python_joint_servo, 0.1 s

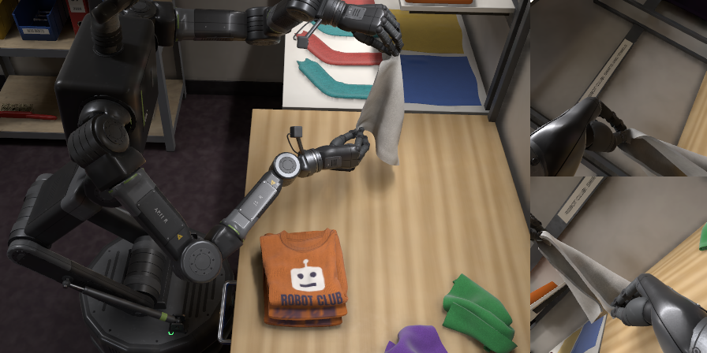R joints 45 27 -53 101 -18 -31 145, 606 -2 969, 46 88 -8, 88 -46 10, 0, tips 15 42 125, 22 51 126, 4 50 125, -13 47 122, -28 49 109. L joints 84 14 -44 91 24 -70 15, 656 25 1201, 71 0 -70, -61 50 -62, 1, tips 16 -39 125, 21 -54 127, 10 -57 128, -13 -47 122, -28 -49 109. Torso joints 249. Base. Camera 426 -1119 2009, -3 68 -74, 100 5 0
right.servo_j([0.779, 0.476, -0.928, 1.759, -0.314, -0.543, 2.537])
right.gripper.move(0.000)
right.move_thumb(0.015, 0.042, 0.125)
right.move_index(0.022, 0.051, 0.126)
right.move_middle(0.004, 0.050, 0.125)
right.move_ring(-0.013, 0.047, 0.122)
right.move_little(-0.028, 0.049, 0.109)
left.servo_j([1.461, 0.252, -0.771, 1.589, 0.422, -1.217, 0.269])
left.gripper.move(0.001)
left.move_thumb(0.016, -0.039, 0.125)
left.move_index(0.021, -0.054, 0.127)
left.move_middle(0.010, -0.057, 0.128)
left.move_ring(-0.013, -0.047, 0.122)
left.move_little(-0.028, -0.049, 0.109)
torso.move(0.249)
base.move(0.000, 0.000, 0.000)

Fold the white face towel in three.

right.servo_j([0.846, 0.534, -0.981, 1.784, -0.213, -0.570, 2.490])
right.move_thumb(0.022, 0.088, 0.096)
right.move_index(0.018, 0.024, 0.112)
right.move_middle(0.005, 0.038, 0.118)
left.servo_j([1.463, 0.259, -0.765, 1.595, 0.440, -1.232, 0.265])
left.gripper.move(0.000)
left.move_thumb(0.021, -0.086, 0.096)
left.move_index(0.018, -0.025, 0.112)
left.move_middle(0.005, -0.038, 0.118)
